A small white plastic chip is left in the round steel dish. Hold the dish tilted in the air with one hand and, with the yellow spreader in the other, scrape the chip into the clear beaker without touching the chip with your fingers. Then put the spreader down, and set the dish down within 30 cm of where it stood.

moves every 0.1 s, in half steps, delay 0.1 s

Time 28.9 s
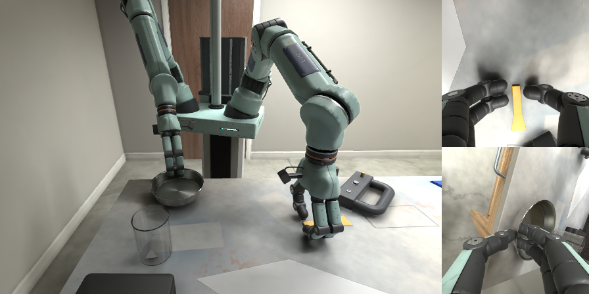C525 R466591405517582445524442422000t500489676i515511678m485510677e425467493 L554599357502600500483500598027t500526658i515476660m485476660e537498439

hold
hold
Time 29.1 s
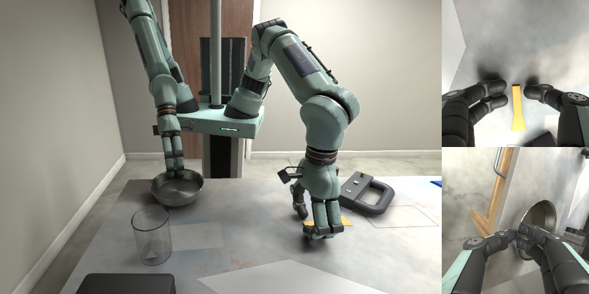C525 R466591405517582445524442422000t500489676i515511678m485510677e424467493 L554599357502600500483500598028t500526658i515476660m485475660e537498439

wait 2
R500498502
R498502502
R498502502
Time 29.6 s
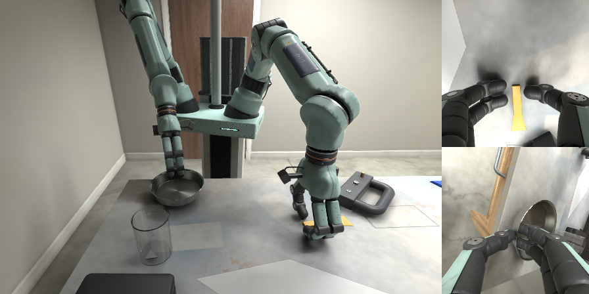C525 R466591406517582445524442422000t500489676i515511678m485510677e424467493 L554599357502600500483500598028t500526658i515476660m485475660e537498439

R500500502i500475486m500473484
hold
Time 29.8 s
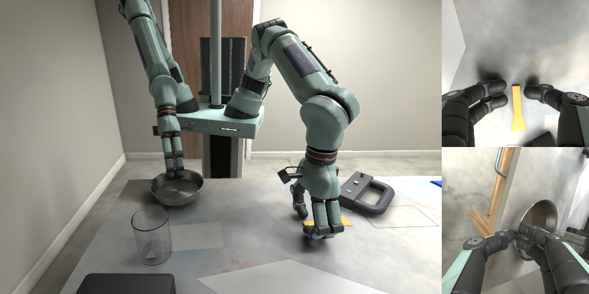C525 R466592406517582445524442422000t500489676i515511678m485510677e423467493 L554599357502600500483500598028t500526658i515476660m485475660e537498439

hold
R500498500t500522490i500476487m500475486 L500498500
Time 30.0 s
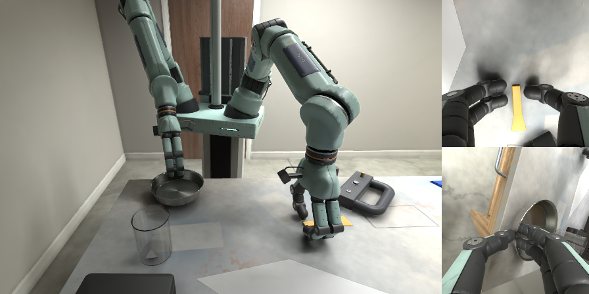C525 R466592406517582445524442422000t500489676i515510678m485510677e423467493 L554599357502600500483500598028t500526658i515476660m485475660e537498439

R500500500500500500500t500511496i500488495m500487494 L500492500t500503500i500496500m500497500
Rt500500499i500500501m500499500 L500482500500500502500t500507500i500493500m500493500
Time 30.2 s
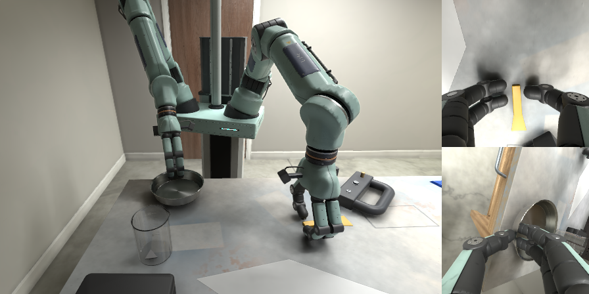C525 R466592406517582445524443422000t500488676i515511678m485510677e424467493 L554598357502600500483500598031t500528658i515474660m485474660e537498439

Rt500499500i500501500m500501500 L500474500t500510501i500490500m500490500
L500468500500500502500t500511506i500489505m500489505
